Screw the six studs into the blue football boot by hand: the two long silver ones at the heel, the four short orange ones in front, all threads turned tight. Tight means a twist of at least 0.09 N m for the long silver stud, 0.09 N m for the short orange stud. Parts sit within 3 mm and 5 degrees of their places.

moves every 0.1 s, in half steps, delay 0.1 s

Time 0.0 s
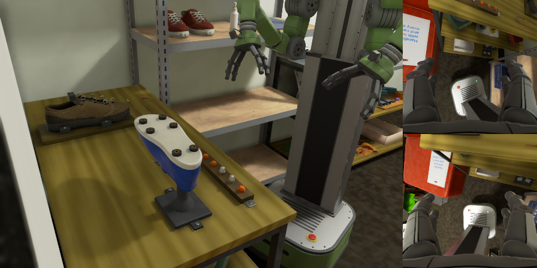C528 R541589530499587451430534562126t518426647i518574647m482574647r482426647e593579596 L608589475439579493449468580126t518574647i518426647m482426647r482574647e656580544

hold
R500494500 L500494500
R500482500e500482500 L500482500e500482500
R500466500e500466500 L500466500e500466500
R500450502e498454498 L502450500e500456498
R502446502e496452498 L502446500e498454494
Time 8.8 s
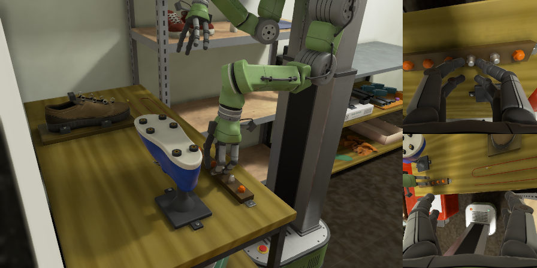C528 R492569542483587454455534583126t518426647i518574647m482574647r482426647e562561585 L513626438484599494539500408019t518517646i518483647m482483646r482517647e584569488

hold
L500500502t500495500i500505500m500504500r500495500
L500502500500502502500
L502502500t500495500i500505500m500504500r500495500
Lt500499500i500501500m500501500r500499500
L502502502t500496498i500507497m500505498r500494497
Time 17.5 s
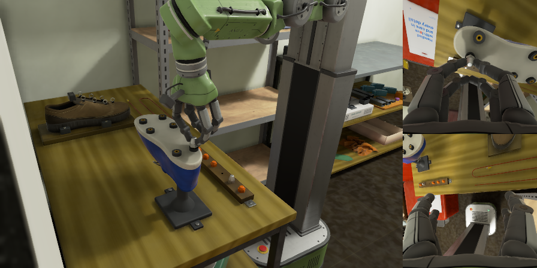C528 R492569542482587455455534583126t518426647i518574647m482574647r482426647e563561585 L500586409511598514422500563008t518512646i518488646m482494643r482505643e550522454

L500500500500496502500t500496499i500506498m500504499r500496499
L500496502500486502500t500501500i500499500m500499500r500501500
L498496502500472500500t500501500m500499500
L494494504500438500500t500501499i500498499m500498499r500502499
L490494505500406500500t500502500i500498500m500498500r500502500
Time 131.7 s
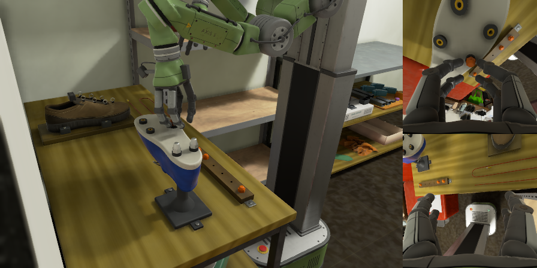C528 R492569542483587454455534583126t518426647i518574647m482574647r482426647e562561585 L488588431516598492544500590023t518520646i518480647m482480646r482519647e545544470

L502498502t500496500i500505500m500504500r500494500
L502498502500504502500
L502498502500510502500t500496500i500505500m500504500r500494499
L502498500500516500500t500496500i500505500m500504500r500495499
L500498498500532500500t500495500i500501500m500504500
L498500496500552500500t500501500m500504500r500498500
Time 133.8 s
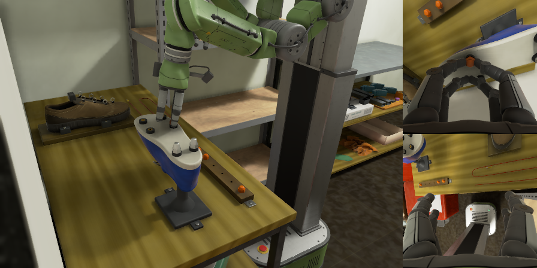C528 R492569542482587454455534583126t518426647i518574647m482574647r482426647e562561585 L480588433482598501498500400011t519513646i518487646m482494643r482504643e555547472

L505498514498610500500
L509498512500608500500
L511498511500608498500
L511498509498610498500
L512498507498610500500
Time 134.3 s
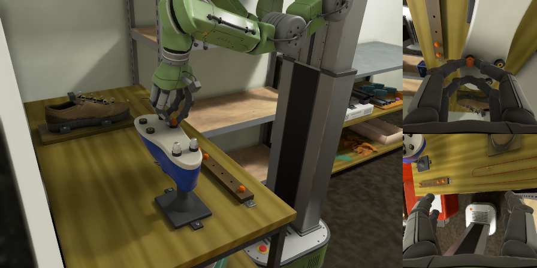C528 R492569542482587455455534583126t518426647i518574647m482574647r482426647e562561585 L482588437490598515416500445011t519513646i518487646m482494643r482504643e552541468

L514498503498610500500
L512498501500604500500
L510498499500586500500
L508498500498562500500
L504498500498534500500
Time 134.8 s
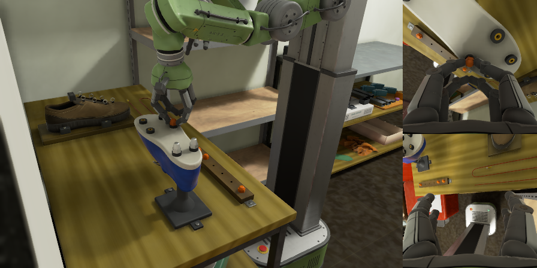C528 R492569542482587454455534583126t518426647i518574647m482574647r482426647e562561585 L486588437506598517407499537011t520513646i518485647m482494643r482504643e548532467

Lt498479489i501534481
hold
hold
Lt499485493i501526487m500518491r500482490
Lt500494498i500509497m500506497r500494497
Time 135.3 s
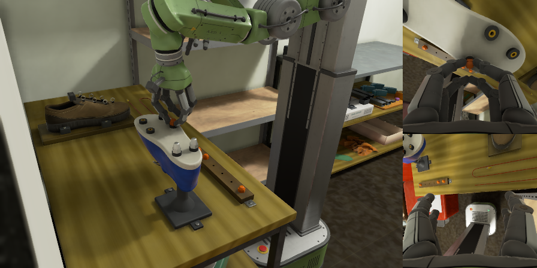C528 R492569542483587455455534583126t518426647i518574647m482574647r482426647e562561585 L486588436507599515411499546009t519512646i518487647m482494643r482504643e547531467

L502496508t500501500i500499500m500499500r500501500
Li500499500m500499500r500501500
Lt500501500i500499500m500499500r500501500
Lt500502499i500500499m500498499r500502499
Lt499505500i500497499m500494501r500507501
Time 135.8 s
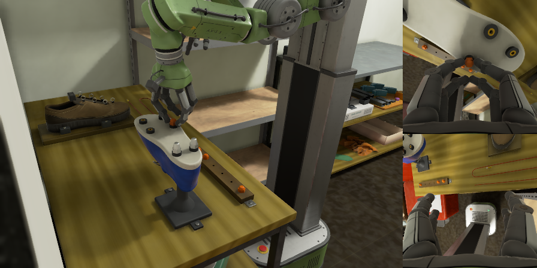C528 R492569542482587455455534583126t518426647i518574647m482574647r482426647e562561585 L486588437507599515411499546016t520514646i518482648m482491644r482506644e547531467

Lt499507500i500497499m500492502r500510502
Lt499504501m500492503r500510503
Lm500494502r500507502
Li500501500r500505501
L502496500i500501500m500498500
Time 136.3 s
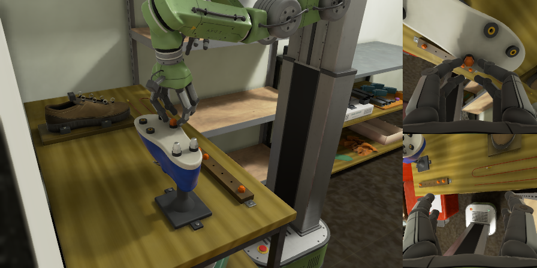C528 R492569542483587454455534583126t518426647i518574647m482574647r482426647e562561585 L486588437507599515411499546025t519520647i518479647m482482646r482517646e547531467

L504490502
L504476504m500499500
L507464510500498500500
L512452527500482500500
L519450551500462500500
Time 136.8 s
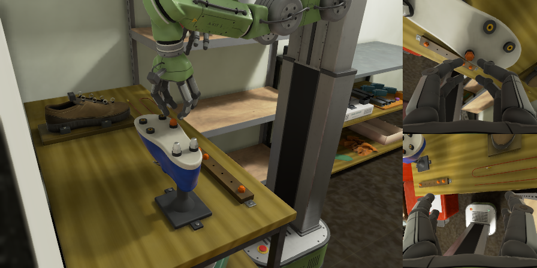C528 R492569542483587455455534583126t518426647i518574647m482574647r482426647e562561585 L486583438507599515410499544024t519520647i518480647m482480646r482520646e548530468

L528462575500440500500
L533480592502426500500
L535498598504420498500
L535514594502418498500
L529540583502418500500
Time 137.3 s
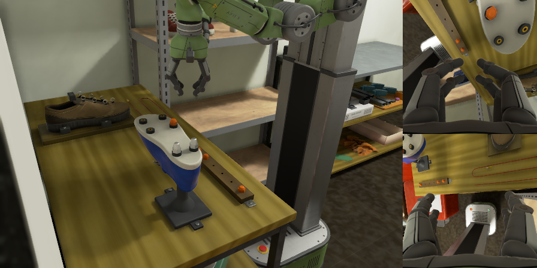C528 R492569542483587454455534583126t518426647i518574647m482574647r482426647e562561585 L493576459497599517401499488024t519520647i518480647m482480646r482520646e560536479

L524566567502418500500
L514586541504418500500
L505598518504418500500
L498604502502418500500
L496604496502418500500
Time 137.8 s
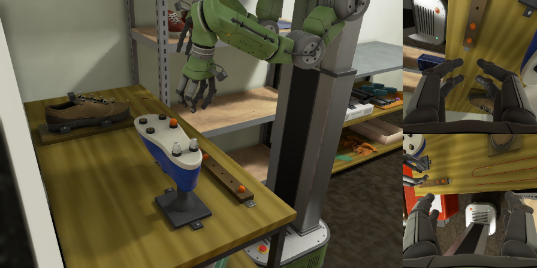C528 R492569542483587454455534583126t518426647i518574647m482574647r482426647e562561585 L496596471487598511434500425024t519520647i518480647m482480646r482520646e573556487

L498594492500422502500
L500582492500430502500
L500560496500450502500
L500540498500468502500
L502520498
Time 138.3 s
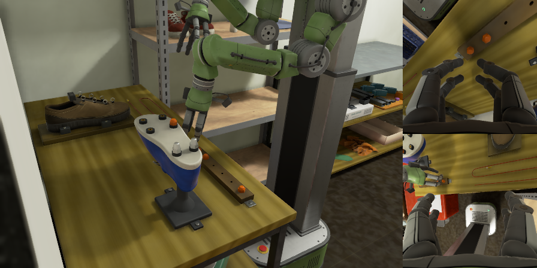C528 R492569542483587454455534583126t518426647i518574647m482574647r482426647e562561585 L495617469483598503486500401024t519520647i518480647m482480646r482520646e579563490

hold
hold
hold
Re490512499 L504510500500496500500e500516500
L504522500500492500500t500495498i500507498m500507498r500493498
L504530500t500498500i500501500m500501500r500499500
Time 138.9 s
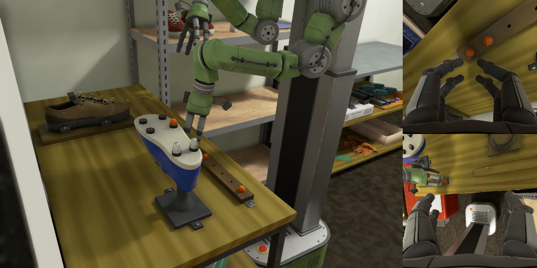C528 R492570542482587455455534583126t518426647i518574647m482574647r482426647e561563585 L496621468482598502492500400024t519520647i518480647m482481646r482520646e580566490

L502528500500496500500t500494498i500509497m500508497r500492497
L502524500t500501501i500498501m500498501r500502501
L502516500
L502508502
L502506502
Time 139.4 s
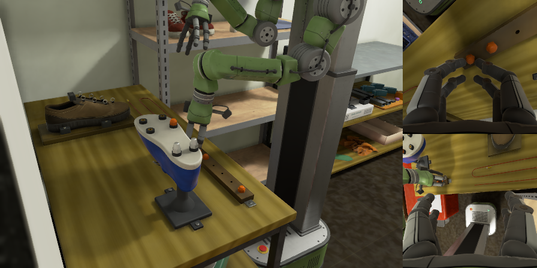C528 R492569542483587454455534583126t518426647i518574647m482574647r482426647e561563585 L496627468483598501494500400017t519517646i518484646m482484646r482517646e580566491

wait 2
L502498500
hold
Lt500497500i500503500m500502500r500497500
L502500500t500495500i500505500m500505500r500495500
L502502500t500495500i500505500
Lt500496500i500504500m500505500r500496500
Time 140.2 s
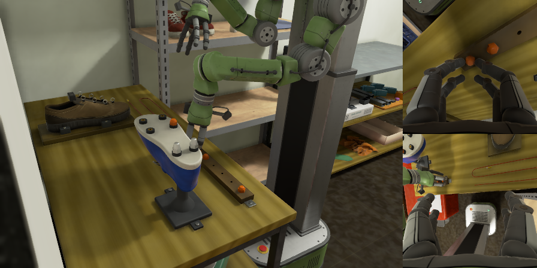C528 R492569542483587454455534583126t518426647i518574647m482574647r482426647e561563585 L496627468483598501494500400015t519515647i518484647m482484647r482516647e580566491

L502502502t500497498i500506497m500504498r500496498
L502504502t500493497i500512495m500509496r500491496
Lt500489495i500516493m500512494r500487494
L502502500
L502500500m500507497
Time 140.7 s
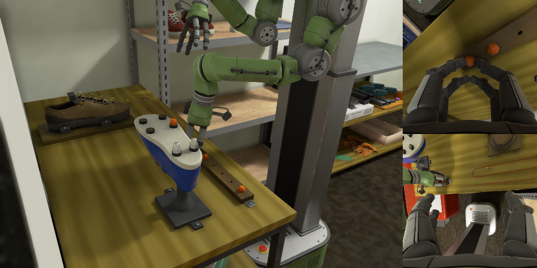C528 R492569542482587454455534583126t518426647i518574647m482574647r482426647e561563585 L496628468483598501494500400012t519514646i518486646m482493643r482506643e580566491

L502498500t500489496
L502494500
L502488500
L502480500500498500500t500493498i500510497m500502500r500498500
L502468498500480500500t500495498i500508497m500500501r500500501
L500452496500458500500
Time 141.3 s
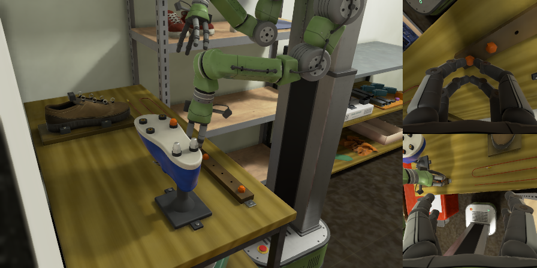C528 R492569542483587454455534583126t518426647i518574647m482574647r482426647e561563585 L496625468483599501496500400011t519513647i518486646m482493644r482506644e580566491

L502432494500436500500
L504412492500422500500
L507396490500416500500
L507386490500414500500
L505380490500414500500
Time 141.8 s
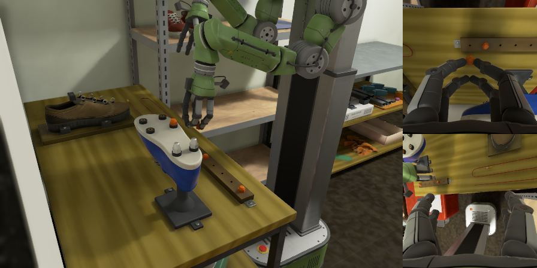C528 R492569542483587454455534583126t518426647i518574647m482574647r482426647e561563585 L497604466485598490555500417012t519514647i518486646m482493644r482507645e578564491

L501382488500414500500
L483394475502414498500
L462410458502412498500
Re500502500 L441442439500412500500e416408471
Re500504500 L430474428500414500500e414420463
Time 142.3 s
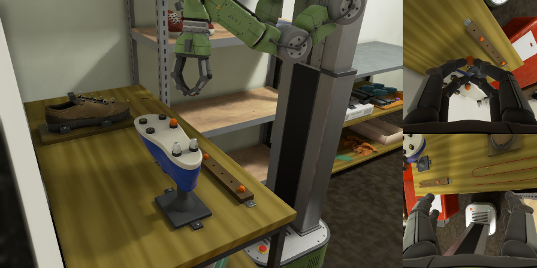C528 R492569542482587454455534583126t518426647i518574647m482574647r482426647e561563585 L492578458496599483598500480012t519514647i518486646m482493644r482507645e563552487

L422496426500416502500e405444455
L420506426500416502500e401458451
Re502496500 L426508436498420502500
L439504445498428502500
L456502460498448504500
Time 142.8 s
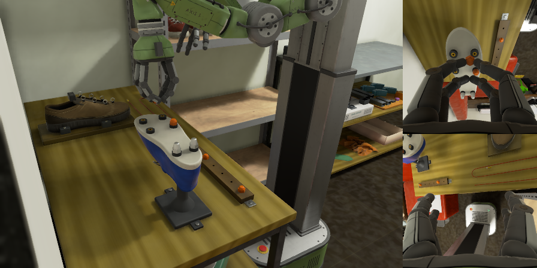C528 R491569542483587455455534583126t518426647i518574647m482574647r482426647e561563585 L473578440510598485585499552012t519514647i518486646m482493644r482507645e539536476

L472502473498468504500
L487500489500486504500
hold
hold
hold
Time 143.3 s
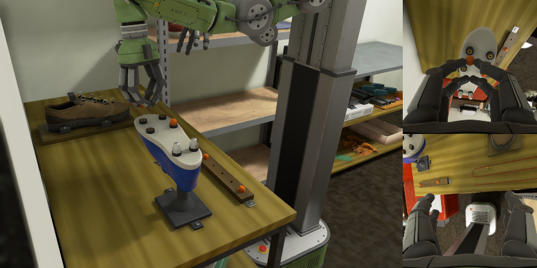C528 R492569542482587454455534583126t518426647i518574647m482574647r482426647e561563585 L467578436512599488573500569012t519514647i518486646m482493644r482507645e531531471

L500510500
L500522500
L502528500
L502528500
L502522500
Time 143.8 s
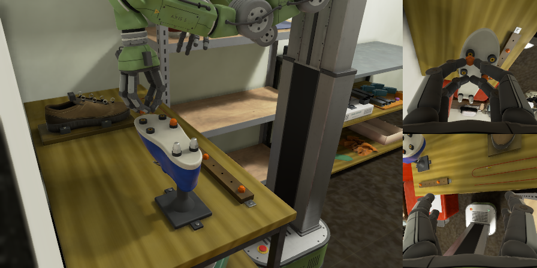C528 R491569542483587454455534583126t518426647i518574647m482574647r482426647e561563585 L467582436512599488573500568012t519514647i518486646m482493644r482507645e531533471

L502514500
L504510500
L504506500
L502506502
L502506502t500492497i500507499m500502499r500498499
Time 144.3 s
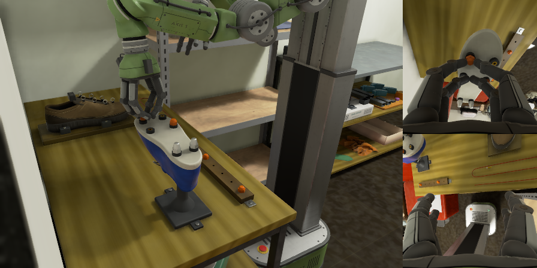C528 R492569542483587454455534583126t518426647i518574647m482574647r482426647e561563585 L467586435512599488573500568010t519514647i518488645m482493644r482507645e532534471

Li500506499
hold
L502504500500500498500
Li500507498
hold
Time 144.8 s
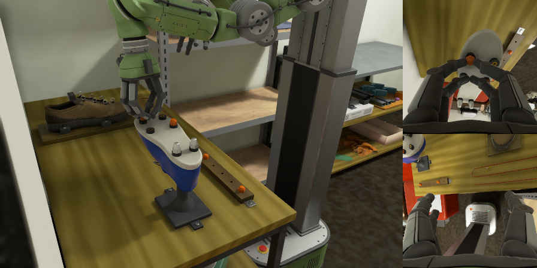C528 R492569542482587454455534583126t518426647i518574647m482574647r482426647e561563585 L467586435512599487573500568009t518513646i518488646m482493644r482507644e531534471

hold
L502504500500504500500
L502504500500510500500
L502504498500522500500
L500504498500540498500
L496504496500570498500
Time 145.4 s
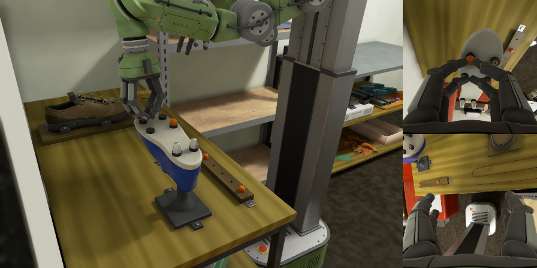C528 R492569542482587454455534583126t518426647i518574647m482574647r482426647e561563585 L467586435510599487578500562009t519513646i518488646m482493644r482507644e532535471

L492504496498596500500
L490504497498608500500
L488504499498612500500
L488504503500612498500
L488504505498612498500
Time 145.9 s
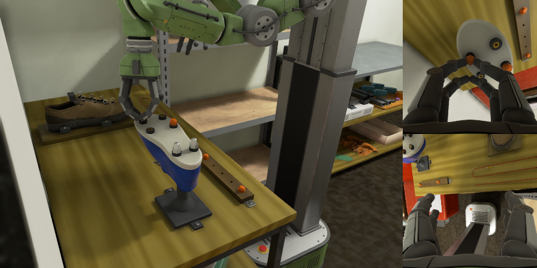C528 R492569542482587454455534583126t518426647i518574647m482574647r482426647e561563585 L463586434496599483597501477009t519513646i518488646m482493644r482507644e537539473

L488504507498612500500
L491504511498614500500
L493504512500614500500
L495504512500612500500
L497504514498612500500
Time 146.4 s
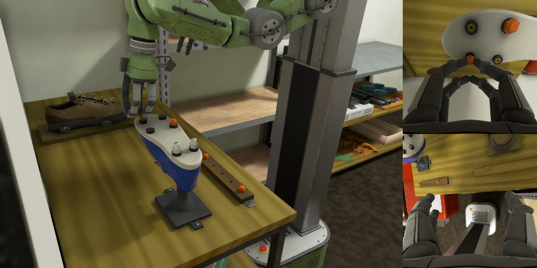C528 R492569542482587454455534583126t518426647i518574647m482574647r482426647e561563585 L460586437484599493543500410009t519513646i518488646m482493644r482507644e539539471

L501504514498614500500
L503504514500614500500
L505504514500614500500
L509504514500612500500
L511504511500612500500
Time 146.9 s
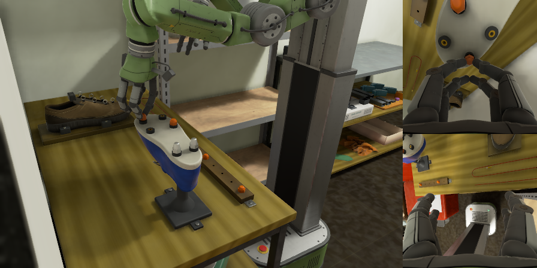C528 R492569542482587454455534583126t518426647i518574647m482574647r482426647e561563585 L460586441486599509448500415009t519511646i518487646m482493644r482507644e538535468

L515504509500614500500
L514504507500614500500
L516504505500614500500
L516504501500614500500
L516504499500614500500
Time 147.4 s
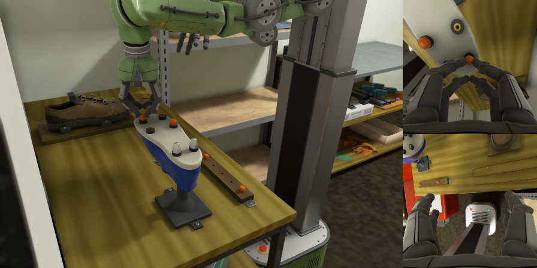C528 R492569542482587454455534583126t518426647i518574647m482574647r482426647e561563585 L464586443500599517400500497009t519511646i518486646m482493644r482507644e533527466

L516504495500612500500t500496498i500510497
L516504493500614500500
L514504491500612500500e488480507
L510504491500600500500e490494509
L506504492500582498500e494502508
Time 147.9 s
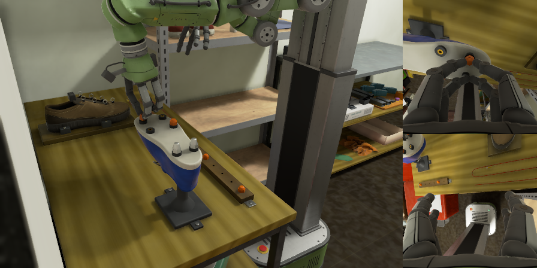C528 R492569542482587454455534583126t518426647i518574647m482574647r482426647e561563585 L468586441514599510443500582009t518512646i518487646m482493644r482507644e529518466

L504504496500550498500
Lt500494498i500508498
L502504500500506500500
hold
hold
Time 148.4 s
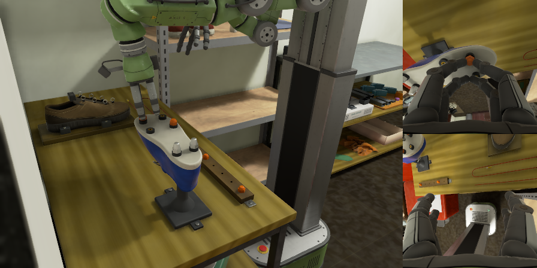C528 R492569542482587454455534583126t518426647i518574647m482574647r482426647e561563585 L468586439517599503478500598009t518512646i518487646m482493644r482507644e529519467

L502502502t500496498i500506498
L502500500500496500500t500499500i500502500m500501500r500499500
L500498502502486500500t500501500i500499500m500499500r500501500
L500496504502470500500t500501500m500498500r500502500
L498494508500438500500t500502500i500498500m500498500r500502500
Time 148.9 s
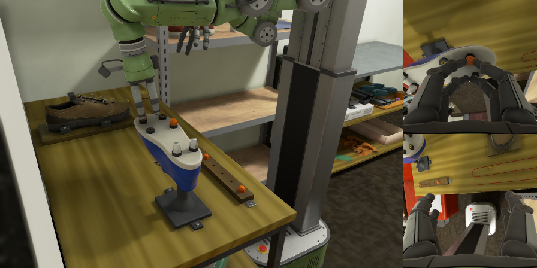C528 R492569542483587454455534583126t518426647i518574647m482574647r482426647e561563585 L468586440516599505472500596011t518513646i518486647m482492644r482507645e529519467

L497494510500408500500t500502500i500497500m500497500r500503500
L495494512502390500500t500505500i500495500m500493501r500507501
L493496510502386500500m500492501r500508501
L492498508500386500500i500497500m500493501r500507501
L490500505500386500500m500495501r500505501
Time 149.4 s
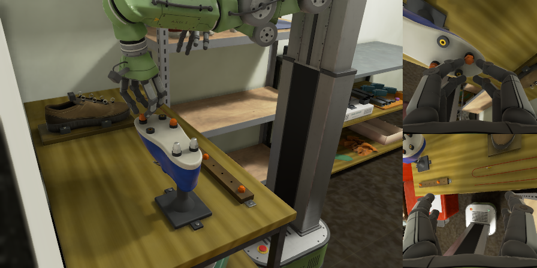C528 R492569542483587454455534583126t518426647i518574647m482574647r482426647e561563585 L466585442507598516409500542021t518518646i518482647m482485645r482515645e531524466

L488500503500386502500t500501500m500497501
L488500501502386502500r500502501
L490500497502386502500
L490498493500386500500
L492500492500386500500
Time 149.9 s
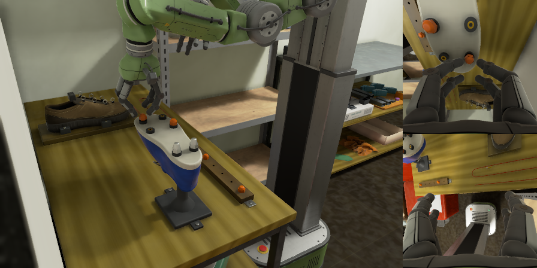C528 R492569542483587454455534583126t518426647i518574647m482574647r482426647e561563585 L462585442490598514417500445023t518519646i518481647m482481646r482519647e536534467

L493498490500386502500
L497500488502384502500
L499500488502386500500
L501500488502386500500
L503500488500386500500
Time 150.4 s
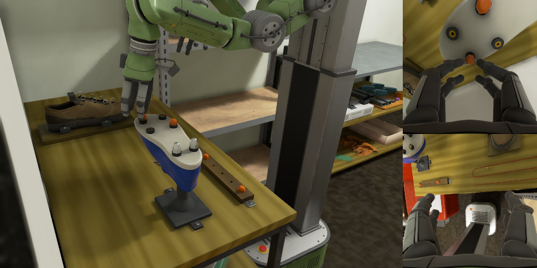C528 R492569542483587454455534583126t518426647i518574647m482574647r482426647e561563585 L460585438483598499504500400023t518519646i518481647m482481646r482519647e540541470

L507500488500386500500
L509500489500386502500
L512500491500386502500
L514498493500386500500
L516500495502386500500
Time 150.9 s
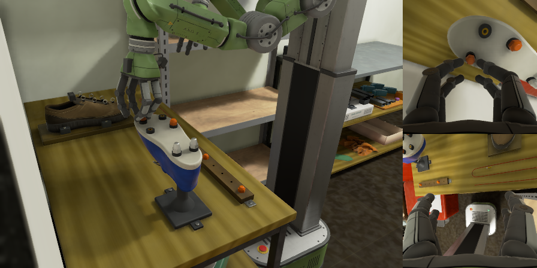C528 R492569542483587454455534583126t518426647i518574647m482574647r482426647e561563585 L462586435491598485587500451023t518519646i518481647m482481646r482519647e538542473

L516502497500386502500
L516506501500386500500
L516504505500388500500
L512504505500404502500
L510504505500426502500
